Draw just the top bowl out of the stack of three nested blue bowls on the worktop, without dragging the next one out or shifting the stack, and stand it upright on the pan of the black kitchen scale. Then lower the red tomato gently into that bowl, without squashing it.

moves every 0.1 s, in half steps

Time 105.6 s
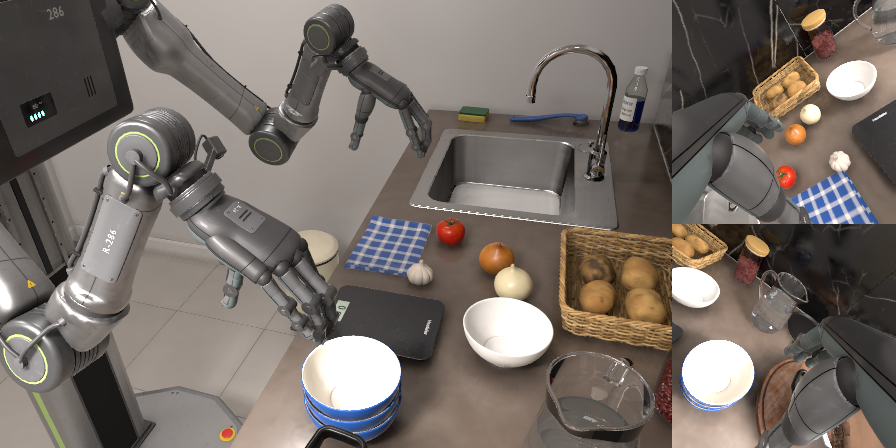C532 R476614384500600500594500466114t518487647i525624648m505625649r485625645l467623622e398626387 L520614502500600500406500535114t518513647i525376648m505376649r485375645l467377622e459625551

R497498500 L497498500
hold
Li501500500r500513501l500503501
Li502500500m501500500r500549492l502526508
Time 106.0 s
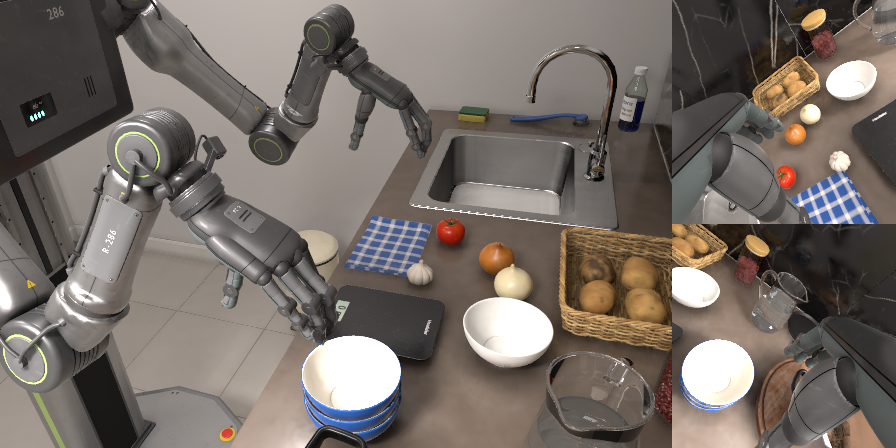C532 R476614384500600500594500466114t518487647i525624648m505625649r485625645l467623622e398626387 L520614502500600500406500535114t518513647i525376648m505376649r485377645l467378623e459625551

Li503500500m502500500r502570465l507563495
R497498503 L497498503m503500500r503561437l509573462
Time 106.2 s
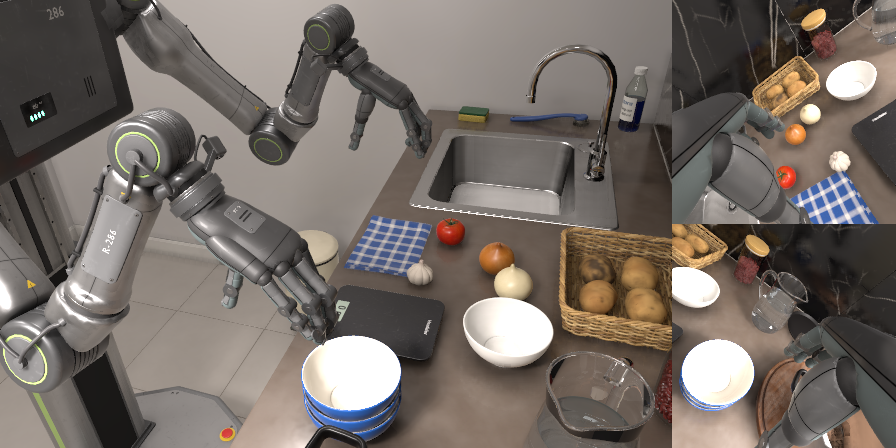C532 R476614384500600500594500466114t518487647i525624648m505625649r485625645l467623622e398626387 L520614502500600500406500535114t518513647i527376649m506376649r485423636l469406630e459625551

Lm502500500r503529444l505547445
Ll502514454
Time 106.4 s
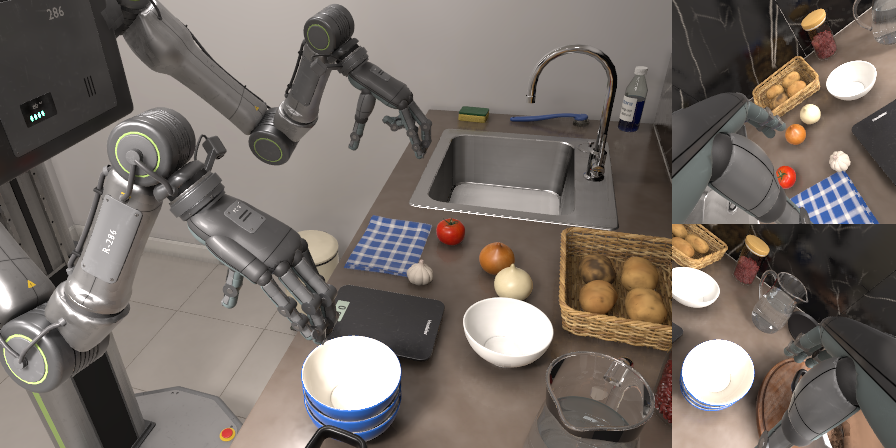C532 R476614384500600500594500466114t518487647i525624648m505625649r485625645l467623622e399626387 L520614502500600500406500535114t518513647i528376648m507376649r488451598l474451605e459625551

Ll500500483
Lr500500497l501500498
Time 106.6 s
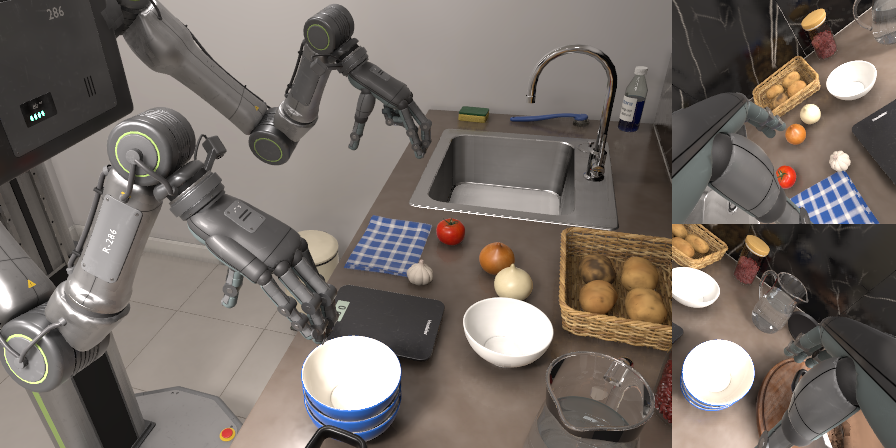C532 R476614384500600500594500466114t518487647i525624648m505625649r485625645l467623622e399626387 L520614502500600500406500535114t518513647i528376648m508376649r488452580l474454574e459625551

R499502501t500503501i500496501m500496500r500496500l500497501 Ll501500498
R497508505500496497500t500507501i500493501m500493500r500493500l500495503 Ll501500498
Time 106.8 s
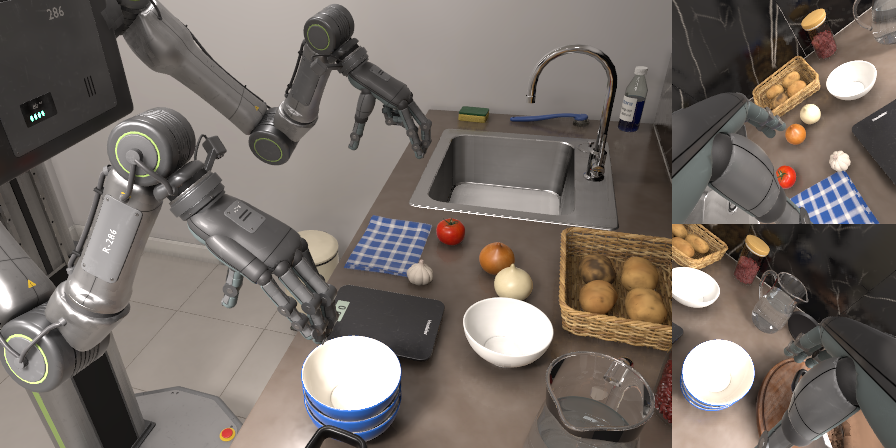C532 R476614384500600500594500466114t518488647i525623649m505624649r485624645l467622623e398626387 L520614502500600500406500535114t518513647i528376648m508376649r488452579l475454575e459625551

R495522510499492496500t500510501i500490501m500490500r500490500l500493504
R493536517499484493500t500511500i500490500m500489500r500489500l500494503 Ll500500498
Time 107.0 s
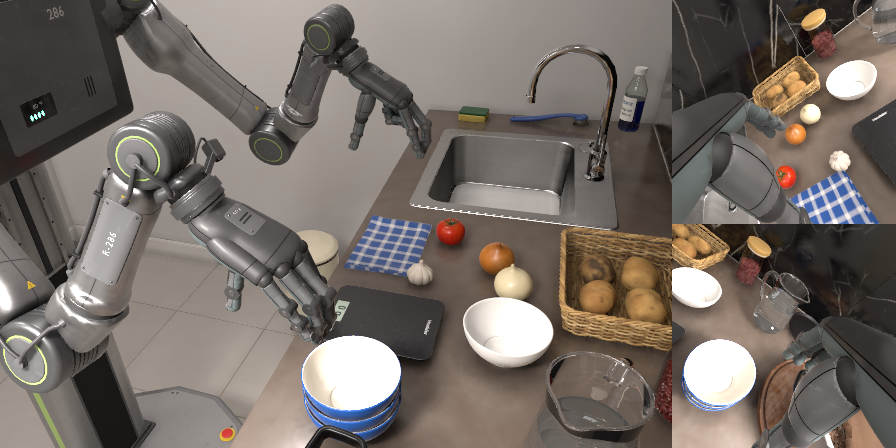C532 R476616385501600500594499467105t518494648i525616650m505618649r485618645l466619625e397627388 L520615502500600500406500535114t518513647i528376648m508376649r488452579l475454573e459625551

R492546521498480489500t500511500i500490500m500489500r500489500l501494503
R491552524499474487500t500510500i500490500m500489500r500489500l500494502
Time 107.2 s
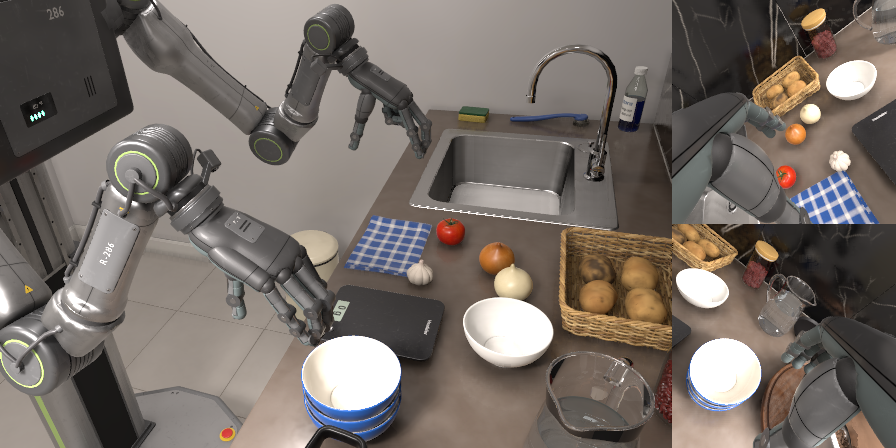C532 R475620386503600500596497473092t518501648i525610650m505611649r485611645l467612628e394631390 L520615502500600500406500535114t518513647i528376648m508376649r488452579l475454572e459625551

R491554524500472484500t500511500i500490500m500489500r500489500l500494502
R493554522500472484500t500511500i500490500m500489500r500489500l500492502
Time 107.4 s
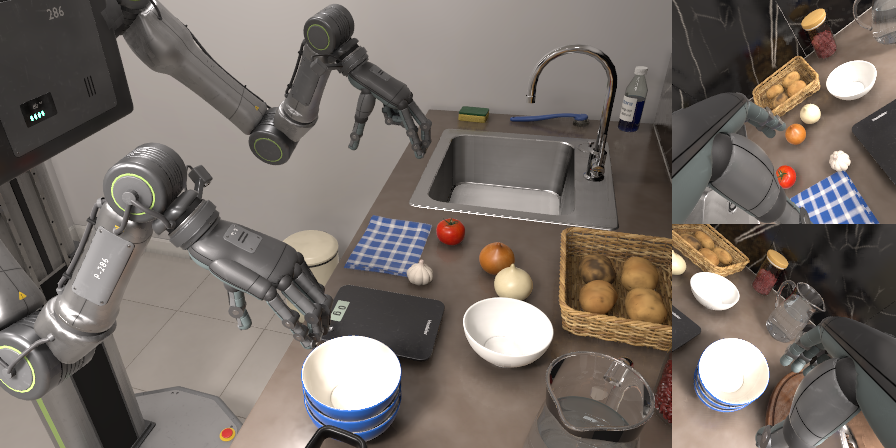C532 R475623388507600499597494478082t518505648i525605650m505606649r485606645l467610628e388635392 L520614502500600500406500535114t518513647i528376648m508376649r488452579l474454571e459625551

R494554521500472484500t500510500i500490500m500489500r500489500l500491501
R496552520500472484500t500510500i500490500m500489500r500489500l500490501
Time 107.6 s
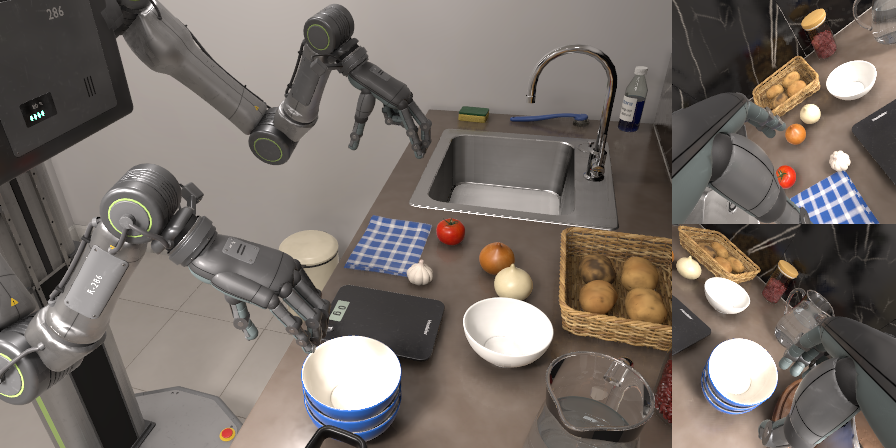C532 R475629390512599500599488489066t518514648i525597650m505597649r485597645l467603630e383638393 L520614502500600500406500535114t518513647i528376648m508376649r488452579l474454571e459625551

R499554517500470484500t500509500i500490500m500495500r500495500l500490500
R499556514500470484500t500507500i500495500m500495500r500495500l500495500
